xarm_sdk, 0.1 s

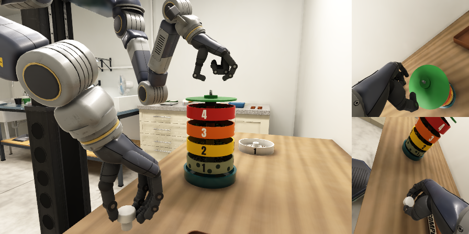R 402 -298 58, -8 -14 -99, 49 86 -16, 23, tips 17 29 124, 22 68 125, 4 68 126, -12 62 122, -28 65 110. L 472 34 266, 0 0 -100, -100 0 0, 29, tips 16 -16 107, 16 -78 108, 6 -44 74, -10 -41 66, -22 -39 60. Base. Camera 605 -563 268, -38 91 -16, 92 38 -1
right.set_servo_cartesian([401.8, -297.7, 58.4, -170.6, -0.1, 150.2])
right.set_gripper_position(207)
right.move_thumb(16.5, 29.4, 123.9)
right.move_index(21.6, 67.5, 125.4)
right.move_middle(4.3, 67.9, 125.6)
right.move_ring(-12.4, 61.8, 121.9)
right.move_little(-27.9, 64.6, 109.6)
left.set_servo_cartesian([471.6, 33.6, 266.2, -179.9, 0.1, -89.7])
left.set_gripper_position(258)
left.move_thumb(15.7, -16.4, 106.7)
left.move_index(15.9, -77.5, 107.5)
left.move_middle(6.1, -43.6, 74.3)
left.move_ring(-9.9, -40.5, 65.8)
left.move_little(-21.6, -39.1, 59.5)
base.move(0.0, 0.0, 0.0)

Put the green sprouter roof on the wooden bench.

right.set_servo_cartesian([401.3, -297.4, 41.6, -170.5, -0.1, 150.3])
right.set_gripper_position(77)
right.move_thumb(19.5, 55.4, 114.5)
right.move_index(20.3, 50.3, 120.2)
right.move_middle(4.6, 57.7, 121.8)
right.move_ring(-12.4, 61.7, 121.9)
right.move_little(-27.8, 64.5, 109.6)
left.set_servo_cartesian([471.5, 18.1, 255.6, -179.9, 0.1, -89.7])
left.set_gripper_position(256)
left.move_thumb(15.6, -16.2, 106.6)
left.move_index(15.5, -77.4, 107.4)
left.move_middle(6.2, -43.7, 74.0)
left.move_ring(-9.9, -40.5, 65.9)
left.move_little(-21.4, -39.1, 59.6)
base.move(0.0, 0.2, 0.0)
